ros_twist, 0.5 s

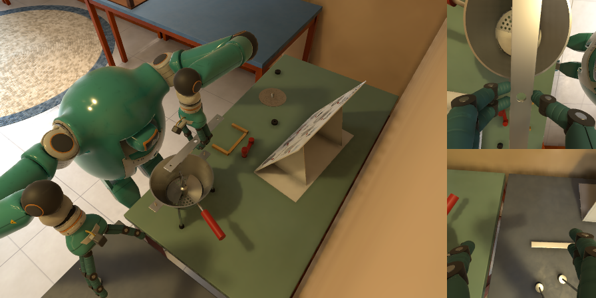R 497 -335 249, 51 10 -85, 21 -98 1, 126, tips 0 -75 146, 12 74 147, -12 74 147. L 370 59 231, -1 0 -100, -100 -7 1, 24, tips 0 21 145, 12 -20 146, -12 -21 146. Base. Camera 850 -355 967, -41 47 -78, 77 64 -2

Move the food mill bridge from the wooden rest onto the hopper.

right_twist: {linear: {x: 0.000, y: 0.000, z: 0.000}, angular: {x: 0.00, y: 0.00, z: 0.00}}
right_gripper: {position: 0.126}
right_thumb: {thumb_x: 0.000, thumb_y: 0.000, thumb_z: 0.000}
right_index: {index_x: 0.000, index_y: 0.000, index_z: 0.000}
right_middle: {middle_x: 0.000, middle_y: 0.000, middle_z: 0.000}
left_twist: {linear: {x: 0.033, y: -0.170, z: -0.041}, angular: {x: 0.00, y: 0.00, z: -0.02}}
left_gripper: {position: 0.009}
left_thumb: {thumb_x: 0.000, thumb_y: 0.000, thumb_z: 0.000}
left_index: {index_x: 0.000, index_y: 0.000, index_z: 0.000}
left_middle: {middle_x: 0.000, middle_y: 0.000, middle_z: 0.000}
cmd_vel: {linear: {x: 0.000, y: 0.000}, angular: {z: 0.000}}
